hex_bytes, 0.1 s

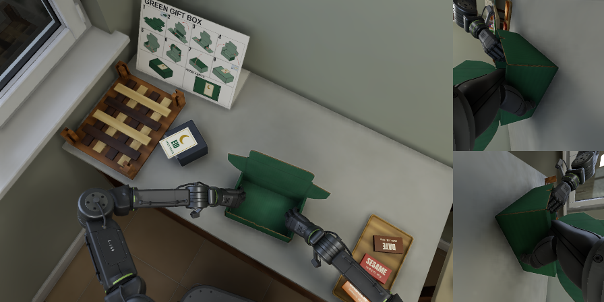R 234 1290 279, 17 83 54, -93 -5 36, 10, tips 11 27 104, 17 50 104, 3 50 105, -11 49 102, -23 48 92. L 28 1293 363, 19 82 54, -93 -3 38, 4, tips 10 -32 103, 16 -48 104, 4 -48 104, -11 -49 101, -23 -48 92. Base. Camera 1316, 0 93 38, 100 0 0

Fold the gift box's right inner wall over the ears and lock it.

7FE7F98057687FE81EFF0800800800800800800800800800800800800800800800800800800800800800FFF800800800800800800800800800800800800800800800800800800
